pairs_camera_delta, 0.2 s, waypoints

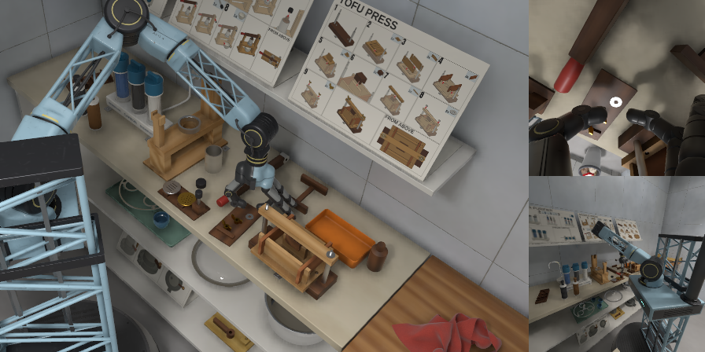R -40 95 1868, -10 78 62, 99 14 -2, 28, tips 0 -27 158, 30 123 158, 0 25 160, -30 124 157. Camera 1422, 9 -71 -70

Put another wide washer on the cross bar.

position x=-2 y=+8 z=+7 thumb thumb_x=+0 thumb_y=+0 thumb_z=+0 index index_x=+0 index_y=+2 index_z=-1 middle middle_x=+0 middle_y=-1 middle_z=+0 ring ring_x=+0 ring_y=+0 ring_z=+1
